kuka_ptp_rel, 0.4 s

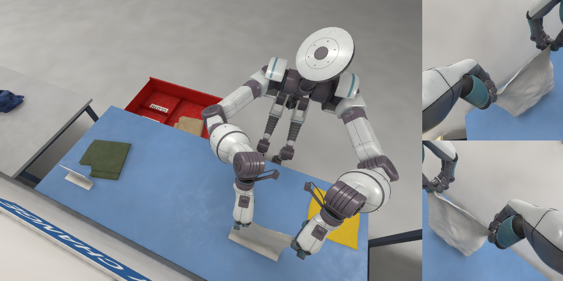R joints 123 28 -59 74 60 -88 30, 940 -137 1182, 1 0 -100, 99 14 1, 0, tips 22 51 152, 31 69 154, 7 69 153. L joints 121 22 -54 71 57 -89 26, 947 80 1180, 1 0 -100, -98 21 -1, 0, tips 22 -51 151, 29 -70 154, 6 -68 152. Torso joints 363. Base. Camera 1148 -170 2011, -50 -21 -84, -36 93 -2

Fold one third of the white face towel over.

R: PTP_REL {A1 -3.58, A2 4.68, A3 -0.47, A4 10.97, A5 0.13, A6 -0.67, A7 5.81}
L: PTP_REL {A1 -4.56, A2 4.38, A3 0.42, A4 11.41, A5 -0.38, A6 -1.64, A7 5.42}
